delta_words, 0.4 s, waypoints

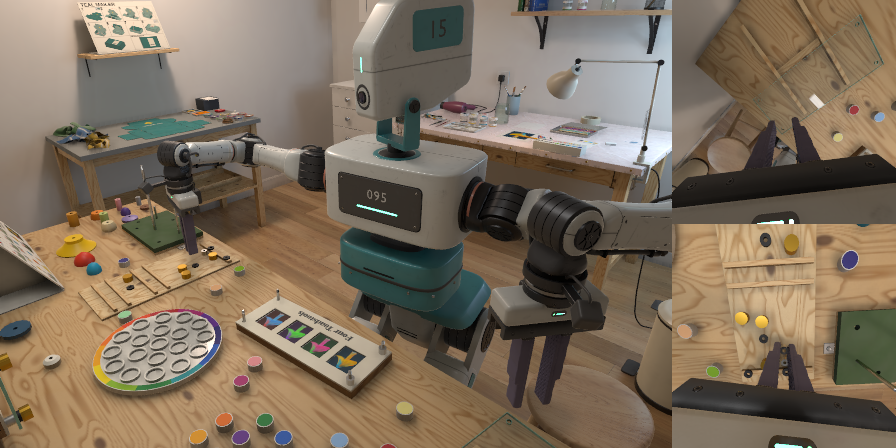R -402 577 1092, 0 100 0, -54 0 84, 13. L 251 490 475, 0 100 0, -99 0 -13, 30. Base. Camera 617, -1 43 90, 100 3 0

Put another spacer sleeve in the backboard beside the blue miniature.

R right 34 up 50 near 48 tipaway 0 close 6 L right 0 B500500500
